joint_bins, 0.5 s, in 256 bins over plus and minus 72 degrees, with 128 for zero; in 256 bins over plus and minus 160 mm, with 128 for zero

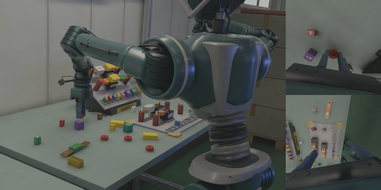R joints 120 73 -95 120 -70 106 -72, 348 -315 261, 0 0 -100, -85 -53 0, 110. L joints 100 16 -126 66 -66 64 73, 571 135 38, 1 0 -100, 53 -85 0, 29. Torso joints 371. Base. Camera -612 906 480, 71 -67 -24, -67 -74 7

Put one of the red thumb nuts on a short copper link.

128 128 128 128 128 128 128 255 142 118 128 159 127 122 185 0 128 128 128 128
